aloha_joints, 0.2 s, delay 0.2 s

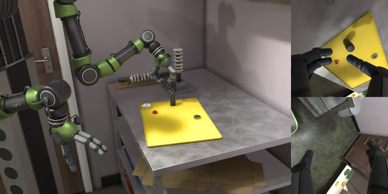R joints 4 -35 140 0 -110 1, 304 -238 904, 57 -6 -82, 82 -7 57, 126, tips 0 -75 146, 12 74 147, -12 74 147. L joints 39 0 114 39 -89 128, 450 415 920, 9 -5 -99, 92 -37 10, 30, tips 0 24 129, 12 -23 131, -12 -23 130. Torso joints 660. Base. Camera 699 -939 1435, -24 89 -39, 97 22 -7
[0.684, 0.003, 1.997, 0.684, -1.551, 2.232, 0.24, 0.000, 0.024, 0.129, 0.012, -0.023, 0.131, -0.012, -0.023, 0.130, 0.070, -0.617, 2.452, -0.002, -1.924, 0.021, 1.00, 0.000, -0.075, 0.146, 0.012, 0.074, 0.147, -0.012, 0.074, 0.147, 0.660, 0.000, 0.000, 0.000]

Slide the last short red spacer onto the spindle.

[0.559, -0.191, 1.982, 0.772, -1.462, 1.983, 0.24, 0.000, 0.024, 0.129, 0.012, -0.023, 0.131, -0.012, -0.023, 0.130, 0.070, -0.617, 2.452, -0.001, -1.923, 0.021, 1.00, 0.000, -0.075, 0.146, 0.012, 0.074, 0.147, -0.012, 0.074, 0.147, 0.660, 0.000, 0.000, 0.000]
